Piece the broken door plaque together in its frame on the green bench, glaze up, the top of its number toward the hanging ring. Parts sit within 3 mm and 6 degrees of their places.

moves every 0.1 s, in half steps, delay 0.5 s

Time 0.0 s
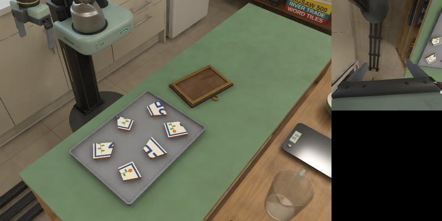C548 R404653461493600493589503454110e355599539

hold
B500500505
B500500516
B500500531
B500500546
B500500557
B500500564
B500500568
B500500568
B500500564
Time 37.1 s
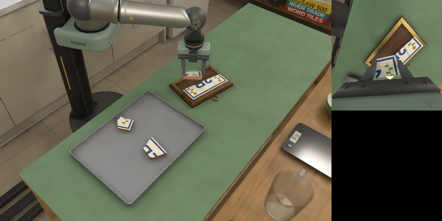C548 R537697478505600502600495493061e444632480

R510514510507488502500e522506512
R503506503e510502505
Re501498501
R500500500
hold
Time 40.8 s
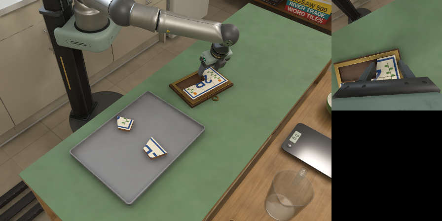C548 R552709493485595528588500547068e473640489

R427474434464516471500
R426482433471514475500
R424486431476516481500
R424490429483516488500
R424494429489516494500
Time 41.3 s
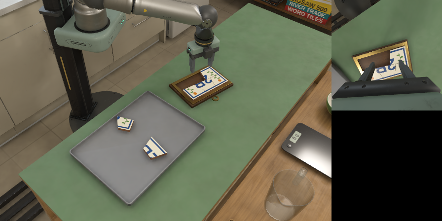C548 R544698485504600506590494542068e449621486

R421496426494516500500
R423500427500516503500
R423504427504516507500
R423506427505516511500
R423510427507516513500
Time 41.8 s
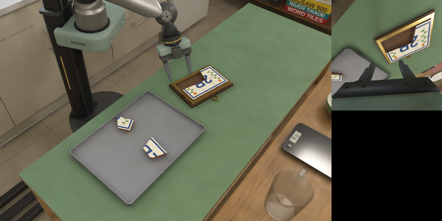C548 R521692464526593473594483530068e422606492

R424512429510516513500
R424518429510516513500
R428522433507516513500
R438528443505514511500
R453530456503510509500
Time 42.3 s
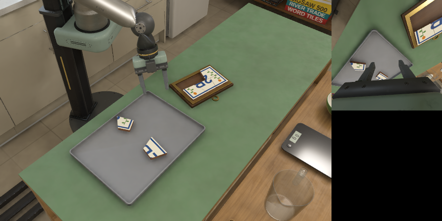C548 R499692444517594469598487516068e409607492

R472528474501506504500
R488520487
R496512496499502501500
hold
hold
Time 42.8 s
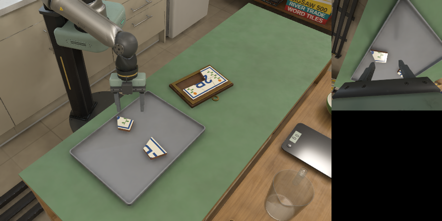C548 R478698426502597476600498500068e405614488

hold
R500512500
R500526500
R500532500
R500532500
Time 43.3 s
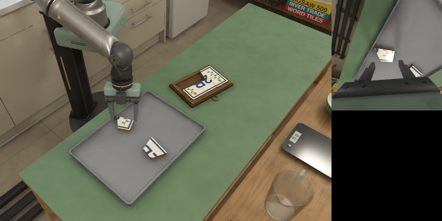C548 R474702422499597476600500497068e405617486

R500526500
R500516500
R500506500
R500502500
hold
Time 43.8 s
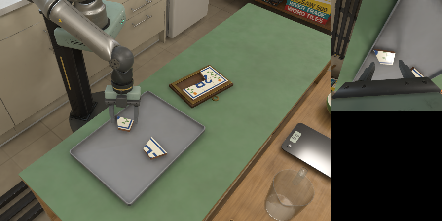C548 R474707422499597476600500497068e405619485

R500500500500500500478
hold
hold
hold
hold
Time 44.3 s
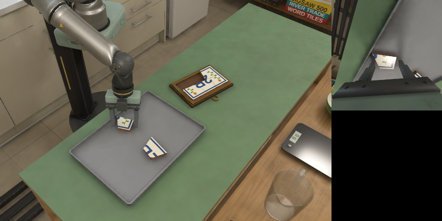C548 R474711422499597476600500497068e406621484

R500500500500500500491
hold
hold
R501490499
R504476499
R508458503500506497500
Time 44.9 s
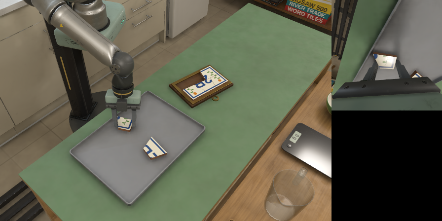C548 R474711422499597476600500497052e406621484

R514444512499516493500
R527448532499536484500e508454526
R544458549499554476500
R554472557499562473500
R555482558499566470500
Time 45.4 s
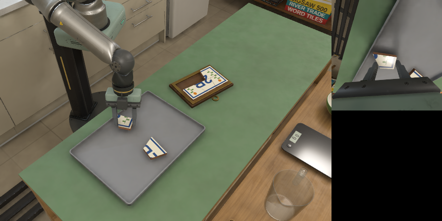C548 R475708422499597476600500497052e406620485

R555488558504566469500
R553492560507566469500
R552496558508566471500
R555498558511566473500
R555502558518566478500
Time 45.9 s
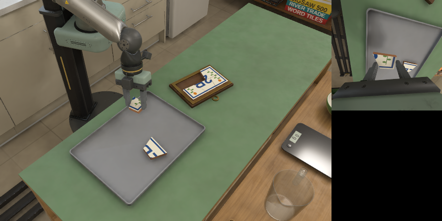C548 R484696431506596473590483460052e408608491

R555504558522566482500
R552506558524568491500e559494507
R554508557528568498500e566502500
R554510554530566505500
R549514552532564514500
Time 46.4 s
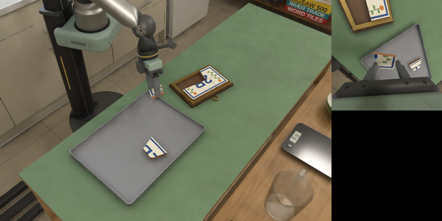C548 R501694449515595472534468411052e417599498

R547516549531558521500
R543518545528554526500
R534520536525544526500e567560478
R525522526518532522500e550560477
R514520515511520514500
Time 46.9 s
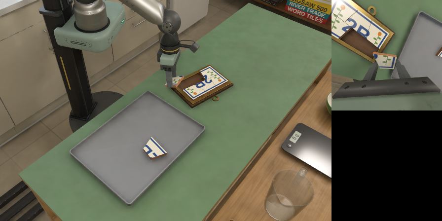C548 R516697465505599490471492405052e434599498

R507516510504508507500
hold
R500502500500502500500
hold
hold
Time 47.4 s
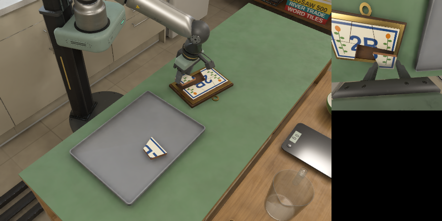C548 R525702474485598514436501424052e453613492

R501502499
R501506499
R500510500e499512490
R500512500
R500512497
R503510497e500516492
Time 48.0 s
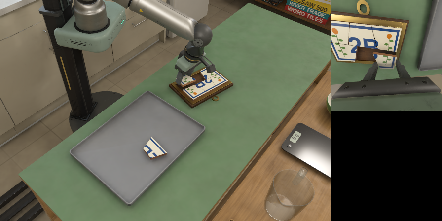C548 R526704475482597516432500427052e456616492

R503508497e499518490
R500508497
R497508500
R496508501
R496506501
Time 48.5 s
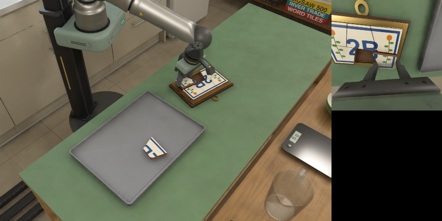C548 R527706475483597516432500427052e456618490

hold
hold
R500500500501500501510
R500500500501500501507
hold
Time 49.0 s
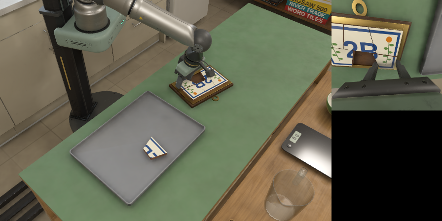C548 R526709475483597516432500427052e455621489

hold
R500500500
hold
hold
R499488499499500499500
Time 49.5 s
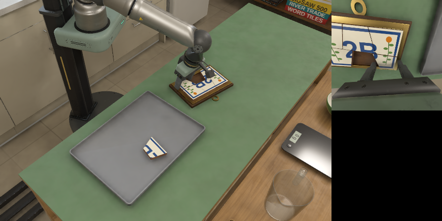C548 R526709475482597517432500427062e455621488

R497474494496500496500
R492458480486502485500
R488448461475502474510
R482446443463504464500
R478454424456506459500
R473464413459504462500
R472472406466504469500
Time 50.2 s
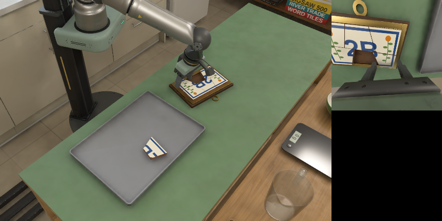C548 R526707475483597516432500427059e454619489

R469482400472506479500
R469488397479508487500e477498499
R469494394487508495500e486516483
R469498394496506501500e491536467
R466506394501506504500
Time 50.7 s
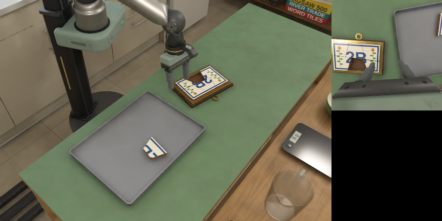C548 R520694457515597481429497429069e433601496

R468510396504508504500
R469516400506506500500
R472524403504504496500
R474530417503504494500
R481534439502502493500
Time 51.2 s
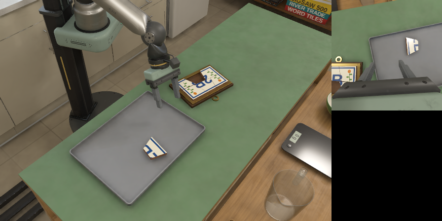C548 R511691428523591465425493435069e427604493

R488530464499502493500
R495524483499502496500
R500512494
hold
hold
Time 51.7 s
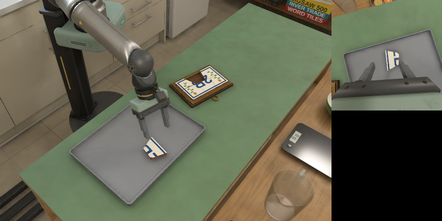C548 R503696401522592468421497438069e426622482

R500512500
R500526500
R500534500
R500534500
R500526500
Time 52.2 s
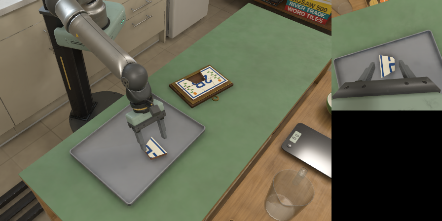C548 R501701396525591468421500439069e426628479

R500516500
hold
hold
R500500500500500500476
hold
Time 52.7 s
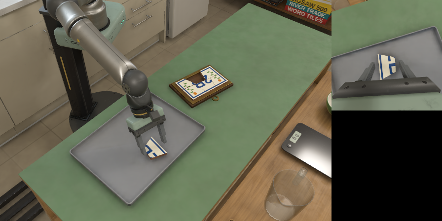C548 R501708396524591468421500439069e426630478

hold
hold
hold
hold
R501488501500498500490
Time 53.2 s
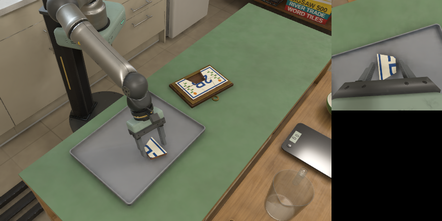C548 R501710396524591468421500439057e426631478

R504476507500496500500
R511460523498490504500
R519452543496482507500
R528452567494470511500
R536460584491460514500
R544468596491456514500
R544478599488456514500e506448530
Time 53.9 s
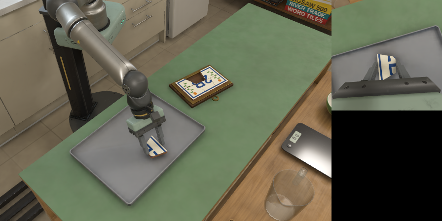C548 R501707397525591468422500438051e426630478

R544486602490454512500e511454529
R544490602491454511500
R544494602494454511500
R545498600495452510500
R545502600500450508500
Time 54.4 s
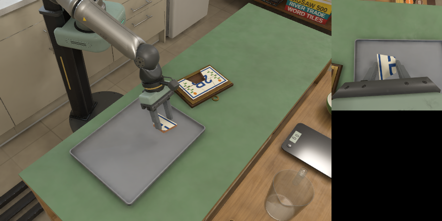C548 R510696416525592469445487418051e425617484

R545504600505450506500
R544510599513450505500
R543514597518450502500
R540516592523450498500
R537520583526454495500
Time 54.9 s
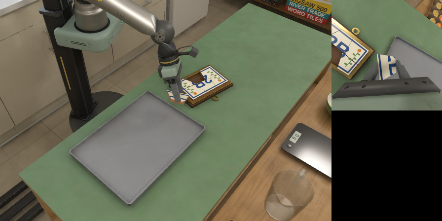C548 R523694444528592473488476404051e427608490

R531524567523464495500
R523524550520472495500
R512522530513482496500
R505518514507492499500
R503510506
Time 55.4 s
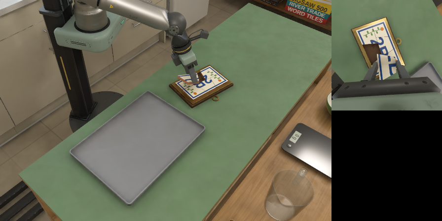C548 R535697472533595500536488407051e430617485

hold
R500500500
hold
hold
R500504500
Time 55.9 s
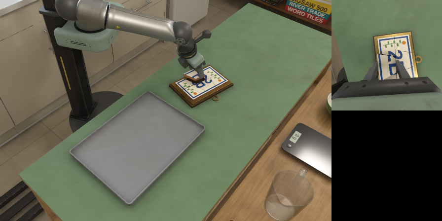C548 R541703484533592522556500417051e433630479

R500508500
R500510500
R500510500
R501510499
R504510496
R503508494
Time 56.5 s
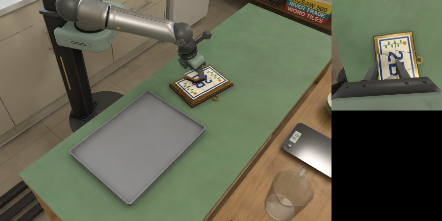C548 R541703484533592522556500417051e433630479

R502506496497500497500
R500504500495500494500
R499504501493500496500
R497504503494500497500
R499500501497500497500
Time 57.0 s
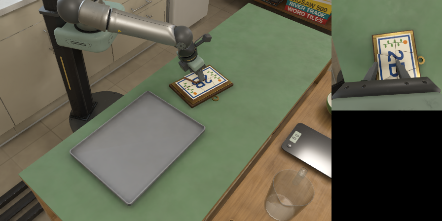C548 R541706484533592523556500417051e434632478

hold
R500500500
hold
R500500500500500500510
R500500500500500500507
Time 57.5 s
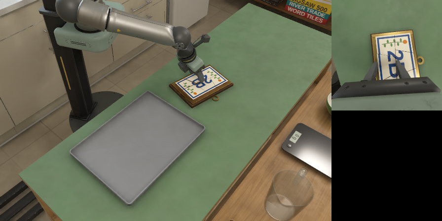C548 R541708483536591519556495417051e433631478

hold
hold
hold
hold
R499490501
R496476501497500500506
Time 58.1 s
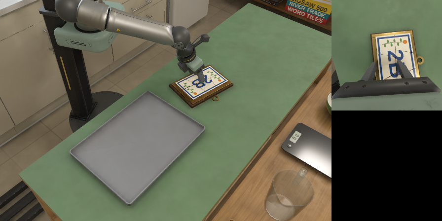C548 R541708483537591518556494417058e433631478

R489458505493500501500
R480440514489502503513
R464432526483504502500
R451430535477504505506
R441436542470504506500
R439444544469506508500
R442450541473506506500
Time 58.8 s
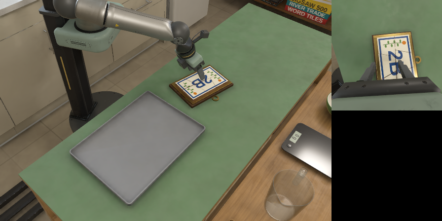C548 R540703484537592516556492418064e431627480

R452458534477504505500
R468470522484502504500
R484480512491500503500
R494490503
R499496501
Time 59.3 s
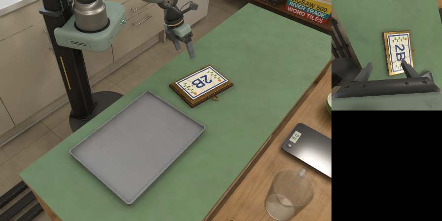C548 R527684494532594492553475419083e422599497

hold
hold
hold
hold
hold
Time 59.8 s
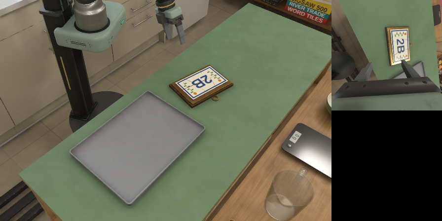C548 R519677500529593479552466422083e418587510

hold
hold
hold
hold
hold
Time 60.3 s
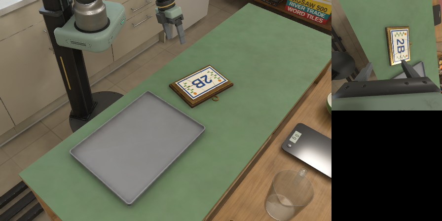C548 R519677500529593479552466422083e418587510

hold
hold
hold
hold
hold
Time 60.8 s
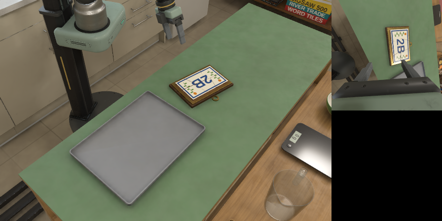C548 R519677500529593479552466422083e418587510

done
